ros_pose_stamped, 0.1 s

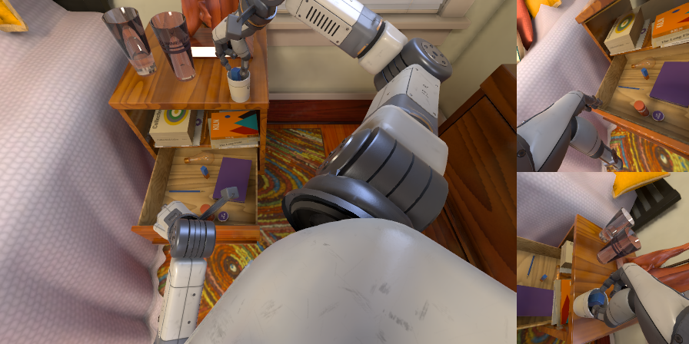R 436 -390 475, 2 -12 -99, 99 15 0, 15, tips 15 26 124, 15 68 126, 7 43 74, -10 40 66, -21 39 59. L 318 -64 260, 0 0 -100, -100 0 0, 96, tips 15 12 123, 21 -106 124, 4 -106 125, -13 -107 122, -28 -104 102. Head -50 60. Camera 83 -52 799, 32 -39 -86, -77 -64 0
right_pose: {position: {x: 0.4363, y: -0.3898, z: 0.4749}, orientation: {x: 0.650, y: 0.757, z: -0.040, w: 0.049}}
right_gripper: {position: 0.0151}
right_thumb: {thumb_x: 0.0149, thumb_y: 0.0258, thumb_z: 0.1240}
right_index: {index_x: 0.0154, index_y: 0.0682, index_z: 0.1255}
right_middle: {middle_x: 0.0066, middle_y: 0.0435, middle_z: 0.0739}
right_ring: {ring_x: -0.0097, ring_y: 0.0400, ring_z: 0.0658}
right_little: {little_x: -0.0210, little_y: 0.0392, little_z: 0.0591}
left_pose: {position: {x: 0.3181, y: -0.0637, z: 0.2601}, orientation: {x: 0.707, y: -0.707, z: 0.000, w: 0.000}}
left_gripper: {position: 0.0960}
left_thumb: {thumb_x: 0.0151, thumb_y: 0.0120, thumb_z: 0.1231}
left_index: {index_x: 0.0211, index_y: -0.1056, index_z: 0.1242}
left_middle: {middle_x: 0.0040, middle_y: -0.1062, middle_z: 0.1253}
left_ring: {ring_x: -0.0126, ring_y: -0.1069, ring_z: 0.1215}
left_little: {little_x: -0.0282, little_y: -0.1044, little_z: 0.1022}
head: {pan: -0.880, tilt: 1.040}

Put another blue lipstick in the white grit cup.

right_pose: {position: {x: 0.4328, y: -0.3856, z: 0.4996}, orientation: {x: 0.647, y: 0.760, z: -0.039, w: 0.048}}
right_gripper: {position: 0.0188}
right_thumb: {thumb_x: 0.0149, thumb_y: 0.0228, thumb_z: 0.1240}
right_index: {index_x: 0.0154, index_y: 0.0702, index_z: 0.1256}
right_middle: {middle_x: 0.0066, middle_y: 0.0430, middle_z: 0.0734}
right_ring: {ring_x: -0.0098, ring_y: 0.0404, ring_z: 0.0659}
right_little: {little_x: -0.0215, little_y: 0.0393, little_z: 0.0586}
head: {pan: -0.880, tilt: 1.041}
